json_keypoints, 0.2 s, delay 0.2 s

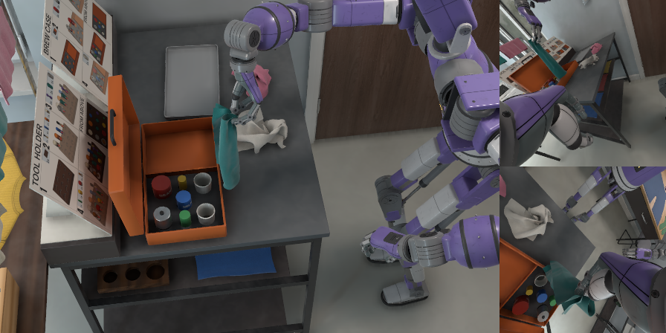R 631 29 1116, 64 31 -71, -77 22 -60, 0, tips 6 54 120, 21 44 123, 4 68 125, -12 54 121. L 282 368 902, 6 -7 -100, -64 77 -9, 30, tips 15 -24 125, 21 -69 125, 4 -69 125, -12 -70 122. Base. Camera 709 1196 2507, -6 -58 -81, -99 13 -2
{"right": {"points": [554.4, -8.5, 1201.2, 638.5, 26.5, 1122.5, 623.1, 30.9, 1110.5], "thumb": [5.9, 54.3, 120.0], "index": [21.3, 44.3, 123.5], "middle": [4.0, 68.0, 124.6], "ring": [-12.2, 53.7, 121.4]}, "left": {"points": [275.4, 375.7, 1021.9, 266.4, 387.0, 900.2, 298.5, 348.4, 904.6], "thumb": [15.0, -23.9, 124.7], "index": [20.8, -69.1, 125.2], "middle": [3.9, -69.4, 125.2], "ring": [-12.2, -70.0, 122.0]}, "base": [0.0, 0.0, 0.000]}

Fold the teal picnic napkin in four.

{"right": {"points": [555.0, -8.3, 1200.8, 639.2, 26.6, 1122.1, 623.8, 31.0, 1110.2], "thumb": [17.6, 71.7, 111.6], "index": [19.1, 32.8, 117.6], "middle": [4.3, 62.1, 123.0], "ring": [-12.1, 53.3, 121.3]}, "left": {"points": [275.6, 375.8, 1021.8, 266.6, 387.2, 900.0, 298.7, 348.5, 904.5], "thumb": [14.9, -23.6, 124.4], "index": [20.6, -69.6, 125.1], "middle": [3.7, -69.6, 125.2], "ring": [-12.2, -69.5, 122.0]}, "base": [-0.2, -0.1, 0.000]}
